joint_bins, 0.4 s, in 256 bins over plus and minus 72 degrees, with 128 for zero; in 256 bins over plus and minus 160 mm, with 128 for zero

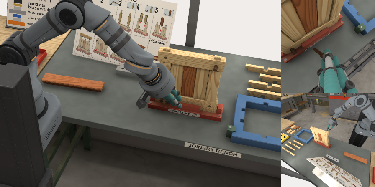R joints -27 120 41 92 -118 -43 50, 311 -442 926, 45 -35 -82, 5 -91 42, 16. Torso joints 728. Base. Camera -828 -593 1914, 74 18 -64, 26 -97 3

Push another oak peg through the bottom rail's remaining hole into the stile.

177 93 147 105 133 91 172 29 128 128 128 128
